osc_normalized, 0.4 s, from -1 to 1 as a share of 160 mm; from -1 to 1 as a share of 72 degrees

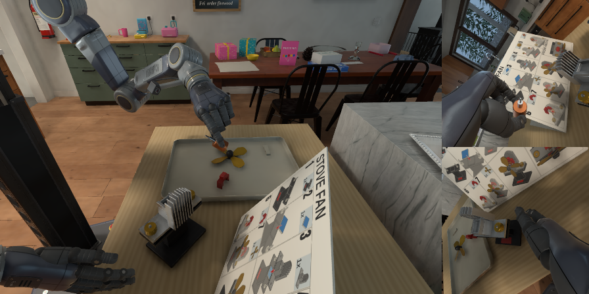R 472 -115 124, -16 94 -29, 84 -3 -54, 29, tips 55 104 74, 27 143 97, 4 154 102, -18 145 97, -40 123 85. L 603 138 223, 48 -11 -87, -57 71 -40, 11, tips 15 -28 124, 15 -64 125, 6 -45 63, -10 -42 56, -22 -42 51. Base. Camera 801 -249 497, -37 74 -56, 90 45 -1

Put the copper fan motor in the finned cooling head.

[0.000, 0.000, 0.000, 0.000, 0.000, 0.000, 0.39, 0.000, 0.000, 0.000, 0.000, 0.000, 0.000, 0.000, 0.000, 0.000, 0.000, 0.000, 0.000, 0.000, 0.000, 0.000, -0.112, -0.205, 0.059, 0.123, -0.119, -0.142, 1.00, 0.000, 0.000, 0.000, 0.000, 0.000, 0.000, 0.000, 0.000, 0.000, 0.000, 0.000, 0.000, 0.000, 0.000, 0.000, 0.000, 0.000, 0.000]
